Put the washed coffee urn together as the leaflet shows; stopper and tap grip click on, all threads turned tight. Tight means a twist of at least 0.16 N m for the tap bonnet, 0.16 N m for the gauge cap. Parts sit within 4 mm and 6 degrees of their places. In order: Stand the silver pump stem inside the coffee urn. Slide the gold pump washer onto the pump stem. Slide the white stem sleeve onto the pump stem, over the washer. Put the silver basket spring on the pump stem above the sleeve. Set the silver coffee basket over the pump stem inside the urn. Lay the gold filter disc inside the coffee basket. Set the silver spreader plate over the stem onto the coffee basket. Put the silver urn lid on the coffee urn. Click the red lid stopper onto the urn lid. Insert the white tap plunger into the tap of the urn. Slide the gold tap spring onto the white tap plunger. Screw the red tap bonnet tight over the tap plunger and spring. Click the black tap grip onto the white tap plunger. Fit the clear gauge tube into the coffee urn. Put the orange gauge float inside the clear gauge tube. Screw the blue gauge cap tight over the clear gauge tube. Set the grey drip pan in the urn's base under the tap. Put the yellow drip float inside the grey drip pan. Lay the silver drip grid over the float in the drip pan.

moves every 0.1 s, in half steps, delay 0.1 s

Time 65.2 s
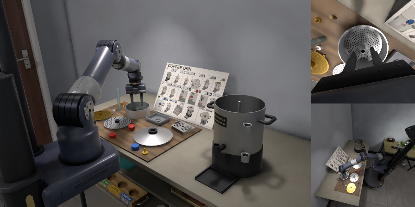C522 R461654627500600500600500502041e443558553

R499534496
R500524498
R501510498
hold
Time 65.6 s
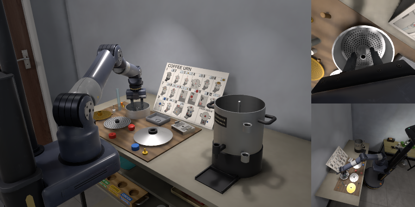C522 R461660627500600500600500502041e444561554

hold
R500498498500500500492
hold
hold
hold
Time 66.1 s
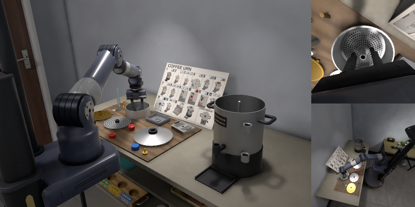C522 R461660627500600500600500502041e444561554

R500498498500500500492
R500498498500500500492
R500498498500500500492
R500498498500500500492
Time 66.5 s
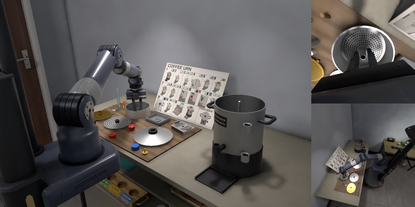C522 R461660627500600500600500502025e444562555

R501498498500500500492
R501498496500500500492
hold
hold
